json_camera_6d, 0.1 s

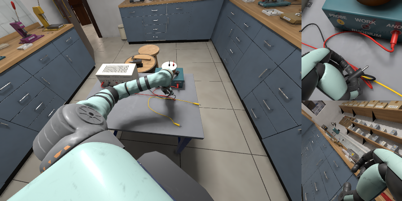R 583 193 285, 40 3 92, 50 -84 -19, 14, tips 14 21 91, 14 58 92, 6 36 62. L 133 -40 673, 63 57 53, 55 15 -82, 1, tips 15 -29 90, 15 -47 92, 6 -37 53. Base. Head 40 47. Camera 588, -9 -60 -80
{"right": {"position": [0.583, 0.193, 0.285], "rotation": [-0.767, -0.537, 0.351, 0.503, -0.843, -0.190], "gripper": 0.014, "thumb": [0.014, 0.021, 0.091], "index": [0.014, 0.058, 0.092], "middle": [0.006, 0.036, 0.062]}, "left": {"position": [0.133, -0.040, 0.673], "rotation": [0.553, -0.804, 0.219, 0.550, 0.154, -0.821], "gripper": 0.001, "thumb": [0.015, -0.029, 0.090], "index": [0.015, -0.047, 0.092], "middle": [0.006, -0.037, 0.053]}, "base": [0.000, 0.000, 0.000], "head": [0.700, 0.821]}

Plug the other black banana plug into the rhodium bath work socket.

{"right": {"position": [0.583, 0.193, 0.285], "rotation": [-0.767, -0.537, 0.351, 0.503, -0.843, -0.191], "gripper": 0.014, "thumb": [0.014, 0.020, 0.091], "index": [0.014, 0.058, 0.092], "middle": [0.006, 0.036, 0.062]}, "left": {"position": [0.131, -0.044, 0.678], "rotation": [0.425, -0.859, 0.287, 0.628, 0.051, -0.777], "gripper": 0.000, "thumb": [0.017, -0.046, 0.080], "index": [0.019, -0.031, 0.080], "middle": [0.006, -0.037, 0.054]}, "base": [0.000, 0.000, 0.000], "head": [0.698, 0.821]}
